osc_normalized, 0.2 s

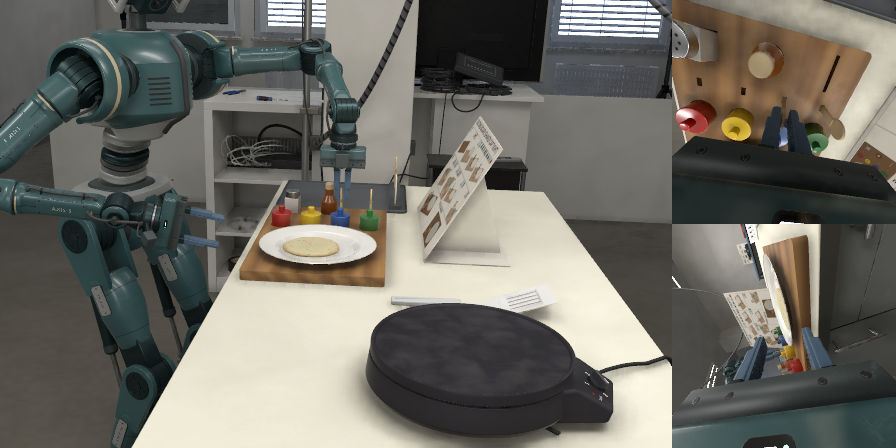R 362 -197 921, 83 51 -24, -20 -12 -97, 50. L 507 152 938, 0 0 -100, 94 34 0, 11. Base. Camera 1208 -1494 1432, -38 87 -30, 91 41 3

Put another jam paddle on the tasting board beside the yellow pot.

[0.000, 0.000, 0.000, 0.000, 0.000, 0.000, 0.09, 0.000, 0.003, 0.102, 0.000, 0.000, 0.000, 0.55, 0.000, 0.000, 0.000]
